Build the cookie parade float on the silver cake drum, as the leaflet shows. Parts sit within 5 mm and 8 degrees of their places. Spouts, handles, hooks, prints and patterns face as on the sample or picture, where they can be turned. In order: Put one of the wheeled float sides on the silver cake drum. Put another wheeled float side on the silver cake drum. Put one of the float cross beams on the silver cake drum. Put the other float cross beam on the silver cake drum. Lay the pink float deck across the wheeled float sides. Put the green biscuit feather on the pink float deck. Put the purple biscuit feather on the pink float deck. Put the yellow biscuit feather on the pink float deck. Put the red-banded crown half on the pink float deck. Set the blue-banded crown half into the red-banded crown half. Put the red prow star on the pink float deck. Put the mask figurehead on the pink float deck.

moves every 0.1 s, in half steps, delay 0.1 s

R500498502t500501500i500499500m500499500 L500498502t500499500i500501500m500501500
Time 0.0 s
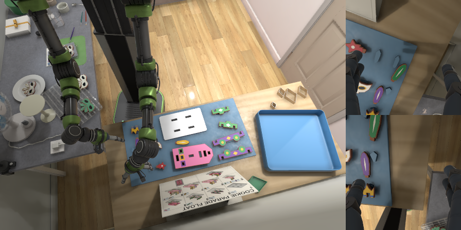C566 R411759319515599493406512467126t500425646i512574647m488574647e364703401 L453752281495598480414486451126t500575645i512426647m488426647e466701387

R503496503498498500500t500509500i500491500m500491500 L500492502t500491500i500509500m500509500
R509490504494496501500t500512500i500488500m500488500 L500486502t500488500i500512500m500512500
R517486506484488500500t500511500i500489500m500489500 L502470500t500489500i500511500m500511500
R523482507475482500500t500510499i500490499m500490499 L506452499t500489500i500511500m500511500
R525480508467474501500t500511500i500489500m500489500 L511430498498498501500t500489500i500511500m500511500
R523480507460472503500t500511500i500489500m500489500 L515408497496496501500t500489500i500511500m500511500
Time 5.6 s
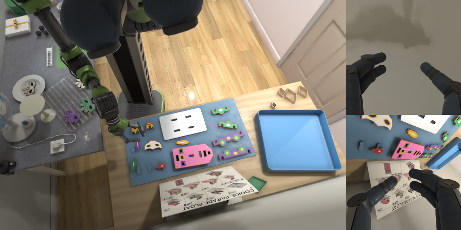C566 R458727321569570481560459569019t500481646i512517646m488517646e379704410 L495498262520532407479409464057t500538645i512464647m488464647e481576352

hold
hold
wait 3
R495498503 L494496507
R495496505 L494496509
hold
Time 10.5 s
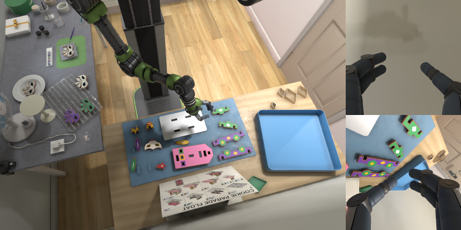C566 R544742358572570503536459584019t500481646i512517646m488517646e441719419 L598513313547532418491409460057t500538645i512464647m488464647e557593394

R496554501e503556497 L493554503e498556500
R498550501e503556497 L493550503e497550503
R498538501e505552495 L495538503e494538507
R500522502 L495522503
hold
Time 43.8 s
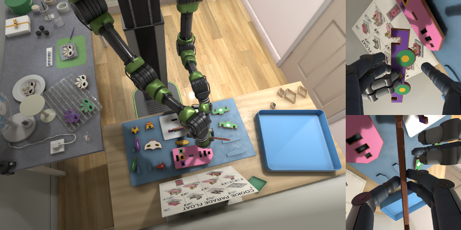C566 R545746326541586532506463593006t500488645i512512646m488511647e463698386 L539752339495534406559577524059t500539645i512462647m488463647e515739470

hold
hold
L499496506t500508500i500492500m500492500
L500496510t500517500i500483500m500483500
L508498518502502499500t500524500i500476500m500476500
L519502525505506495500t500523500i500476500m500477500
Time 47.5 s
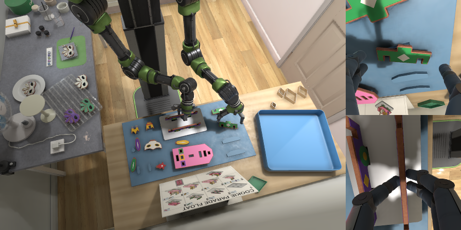C566 R510773369480598501474494596006t500488646i512511646m488511647e441732425 L581775360496596473599500485121t500570645i512431647m488432647e524738452

R498510501499500498500 L495548487
R498512501 L497544487
R498512501 L498534491500498500500
R498508501498500500500 L497522495
L497512497
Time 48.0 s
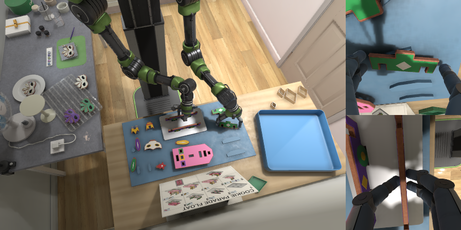C566 R510775369481598500474495597006t500488646i512511646m488511647e440732425 L581783358496596473599500485121t500570645i512431647m488432647e524737451

R498502501
hold
hold
hold
R498500501
R498504501
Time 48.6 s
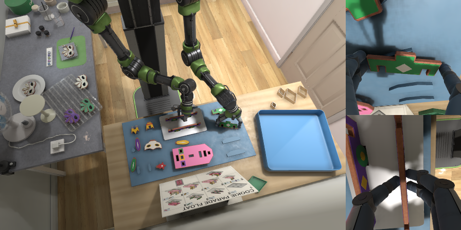C566 R510776369481598499474496597006t500488646i512511646m488511647e440732425 L581784357496596473599500486121t500570645i512431647m488432647e524737451

R498506501
R498506501
R498504501
hold
hold
Rt500504498i500497499m500497499 Lt500495500i500503500m500504500
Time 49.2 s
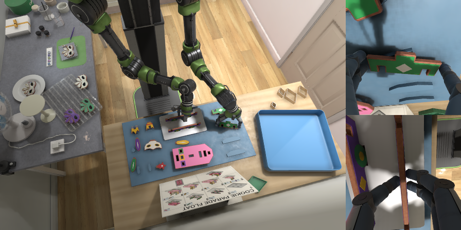C566 R510777369481598499474496597006t500488646i512511646m488511647e440732425 L581784357496596473599500486121t500570645i512431647m488432647e524737451

Rt500501500i500499500m500499500 Li500504500m500505500
Rt500499500i500501500m500501500 Lt500495500m500505500
Rt500498500i500502500m500502500 Lt500495500i500504500m500504500
Rt500496500i500503500m500503500 Lt500495500i500504500m500505500
Rt500495500i500504500m500504500 Lt500500501i500505500m500499500
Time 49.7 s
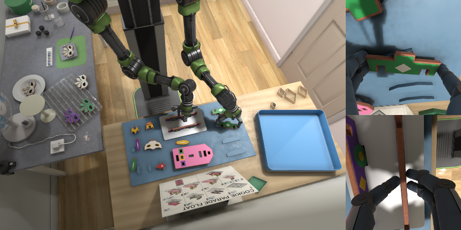C566 R510777369481598499474496597010t500486646i512513646m488513647e440732425 L581784357496596473599500486110t500563645i512436647m488437646e524737451

Rt500495500i500505500m500506500 Lt500501500i500505500
Ri500503500 Li500505500
Lt500496501i500501501m500504501
Ri500501500 Lt500492501i500502501m500506501
hold
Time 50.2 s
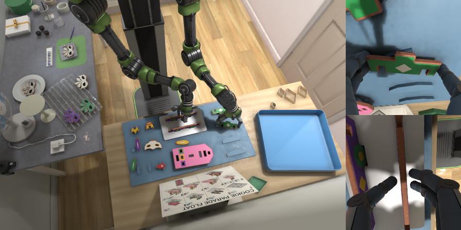C566 R510777369481598499474496597020t500481646i512517646m488518647e440732425 L581784357496596473599500486109t500563646i512438647m488437647e524737451

Rm500500499 L498496501t500494501i500503501
R498496501 Li500504501
L496490501m500505501
R500494502 L496486501
R500494502 L490480498
R500490502 L485476494500498502500
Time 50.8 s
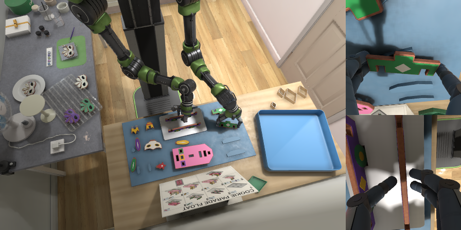C566 R510777369481598499474496597020t500481646i512518646m488518646e440732425 L581783357496596473599500486108t500562646i512437647m488437647e524737451

R502478500499500496500 L476472488498492508500
R504464499500504492500 L471472485499486514500
R503458497503512480500 L471474485498480518500
R502460492505520470500 L473476485497478520500
R498468491509526463500 L474480488497476520500
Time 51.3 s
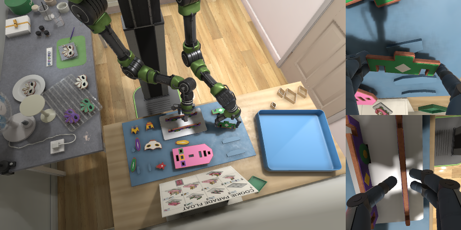C566 R511772368486599500477497597020t500481646i512518646m488518646e439732425 L576778355492595471600507493108t500562646i512437647m488437647e525737448

R498476491511530460500 L476482488497476522500
R496480491513534460500 L476484488497476522500
R498484491515534460500 L478484489499476522500
R496486491517536461500 L478486491499476522500
R496488491519536463500 L476486490499476522500
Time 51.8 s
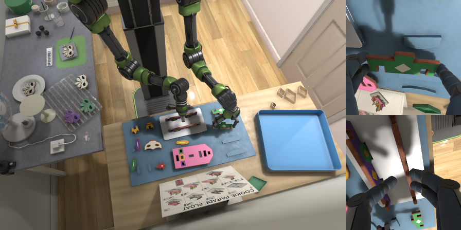C566 R512767366513599508496492600020t500481646i512518646m488518646e433734425 L572775352483593468597521509108t500562646i512437647m488437647e527736444

R496488489521536464500 L476486490497476522500
R494488488520536466500 L476486488497476522500
R496488489522536466500 L476486490497476522500
R496488489522536466500 L478486489497476522500
R496490489524538467500 L476486490497476522500
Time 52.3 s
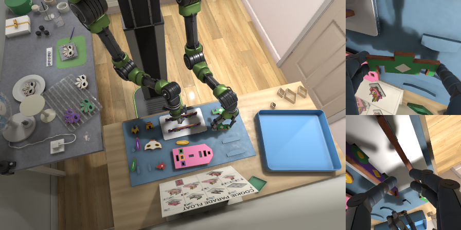C566 R512765364539591515517477596020t500481646i512518646m488518646e428735425 L567773350475589463591535524108t500562646i512437647m488437647e528735442

R496490489524538469500 L476486488497476522500
R496490489526538469500 L476488490497476522500
R496492489525536471500 L476488488497476522500
R496492489527536471500 L476488490497476522500
R497492487527536471500 L476486490497476522500
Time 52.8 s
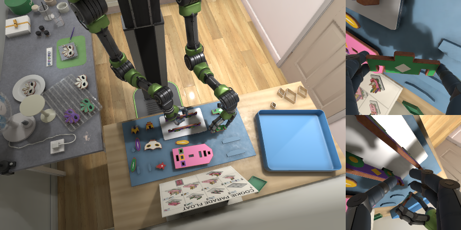C566 R512763362561578516533457584020t500481646i512518646m488518646e424736426 L563771347469584456579548537108t500562646i512437647m488437647e529734440

R497490487529538472500 L476486490497476522500
R497492487529538472500 L476488490497476522500
R496492489531536472500 L476488490497476522500
R496492489531536474500 L476488490497476522500
R496492489533536475500 L476488488497476522500
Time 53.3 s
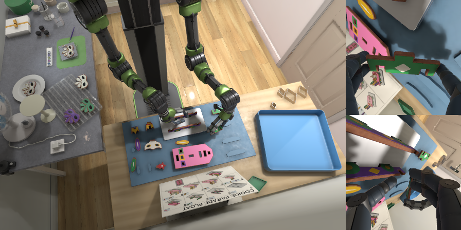C566 R513762359578562513541435564020t500481646i512518646m488518646e421737427 L559769345465579449564560548108t500562646i512437647m488437647e529734440

R497492487533536475500 L476488488497476524500
R499492487534536475500 L476488488497476524500
R499494487534534477500 L476488490499476522500
R498494489534534477500 L476488490497476522500
R498494489536534478500 L476488490497478522500
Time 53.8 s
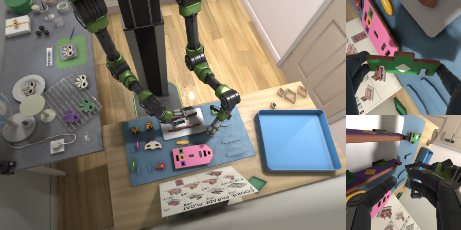C566 R513760356589546505541417537020t500481646i512518646m488518646e419738428 L554766342462572442546569556108t500562646i512437647m488437647e529734440

R498492489536534478500 L476488490497478522500
R499490487536534478500 L476488490497476522500
R501490488538534478500 L476488490497476522500
R499492487537532480500 L476488490497476522500
R501492488539532480500 L476488490497476522500
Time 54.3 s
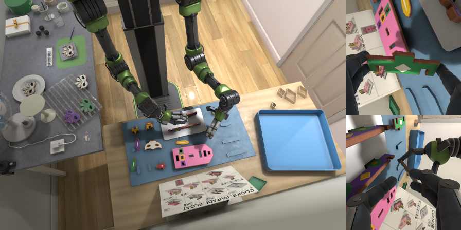C566 R513758354594532493533406507020t500481646i512518646m488518646e417738429 L550764340462565435526575560108t500562646i512437647m488437647e528734441

R500492490539532480500 L474488490497476522500
R500492490539532480500 L474488490497476522500
R498492489539530480500 L474488490497476522500
R499492487541530481500 L476488490497476522500
R501492488543528481500 L476488490497476522500
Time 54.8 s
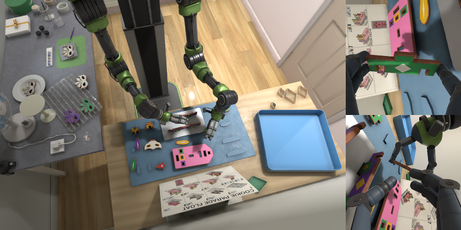C566 R513757351595523480518405476020t500481646i512518646m488518646e416738429 L545762337464559427505579561108t500562646i512437647m488437647e527735443

R501492488543528483500 L476490490497476522500
R501492488543528483500 L476490490497476522500
R501492488543528483500 L476488490497476522500
R501490488545526484500 L474488490497476522500
R501490488545526484500 L474488490497476522500
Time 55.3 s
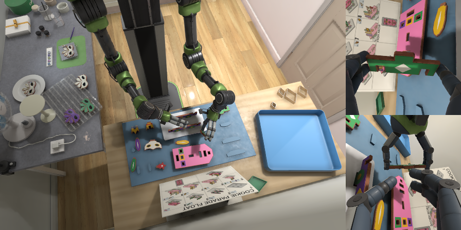C566 R514755348593520468500415447020t500481646i512518646m488518646e416738429 L541760335468553421483579559108t500562646i512437647m488437647e525736445

R501490486545524484500 L472488489497478522500
R501490486547524484500 L472488487497478522500
R501490486547522484500 L472486487496480519500
R501490486547522484500 L472486487496482518500
R503490486546522486500 L470486487497486514500
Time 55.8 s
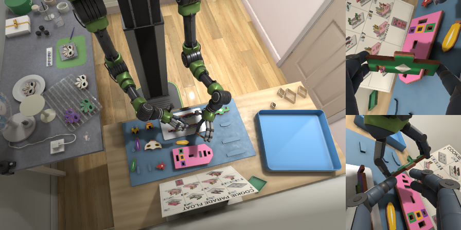C566 R514754344589522460482436425020t500481646i512518646m488518646e417738427 L536758332474547416464576554108t500562646i512437647m488437647e523737448

R503490486548520486500 L474488490
R503490486548520486500 L479490491
R501490486550518487500 L487494495500498502500
R501490486550518487500
R501490486550516487500
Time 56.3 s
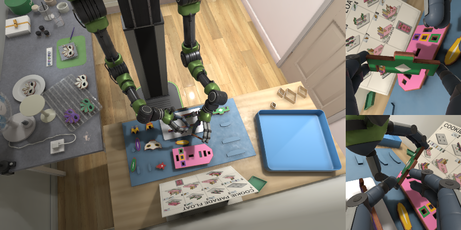C566 R515752341585528456466465413020t500481646i512518646m488518646e418737425 L532756330476545414457575551108t500562646i512437647m488437647e523737448

R501490486550516487500
R503490486550514487500
R504490484552514489500
R504490482552512489500
R504490481552510489500
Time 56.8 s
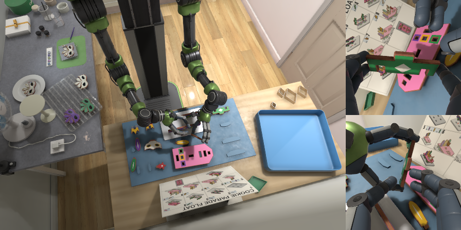C566 R516751338583536458455499411020t500481646i512518646m488518646e419736421 L531756330476545414457575551108t500562646i512437647m488437647e523737448

R509492478549508491500
R514494476543506491500
R517498479530504495500
R515502487
R512502494508502500500
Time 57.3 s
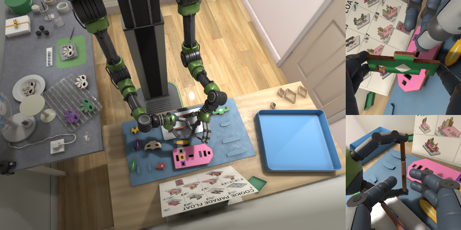C566 R518750334584543466452527417020t500481646i512518646m488518646e422734414 L532756330476545414457575551108t500562646i512437647m488437647e523737448

hold
R502498500
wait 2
L500498502
hold
L501498502
